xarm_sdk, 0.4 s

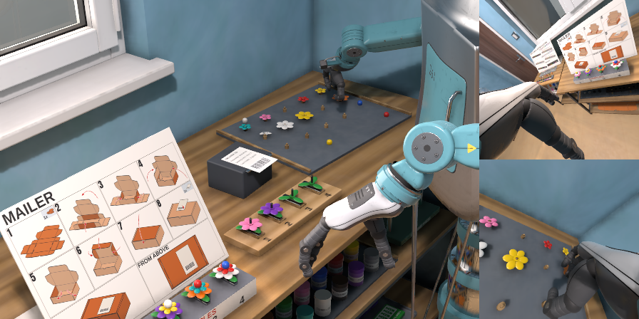R 174 -661 67, 0 1 -100, 12 -99 -1, 31, tips 16 15 107, 16 78 108, 6 44 74. L 408 387 293, 0 0 -100, -99 12 0, 96, tips 15 12 123, 21 -106 124, 4 -106 125. Base. Camera 654 1257 971, -9 -87 -49, -99 13 -4
right.set_servo_cartesian([174.4, -660.6, 67.4, -179.5, 0.0, 7.0])
right.set_gripper_position(271)
right.move_thumb(15.6, 15.4, 107.3)
right.move_index(15.8, 78.2, 107.8)
right.move_middle(6.4, 43.8, 74.2)
left.set_servo_cartesian([408.4, 387.2, 293.2, -180.0, 0.2, -96.8])
left.set_gripper_position(850)
left.move_thumb(15.2, 12.0, 123.1)
left.move_index(21.2, -105.7, 124.2)
left.move_middle(4.1, -106.2, 125.3)
base.move(0.0, 0.0, 0.0)

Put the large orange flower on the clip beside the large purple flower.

right.set_servo_cartesian([133.6, -739.1, 53.3, -180.2, 0.2, 3.4])
right.set_gripper_position(273)
right.move_thumb(15.6, 15.3, 107.3)
right.move_index(15.7, 78.3, 107.8)
right.move_middle(6.5, 43.8, 73.5)
left.set_servo_cartesian([408.5, 387.3, 293.5, -180.0, 0.3, -96.8])
base.move(0.1, 0.1, 0.0)
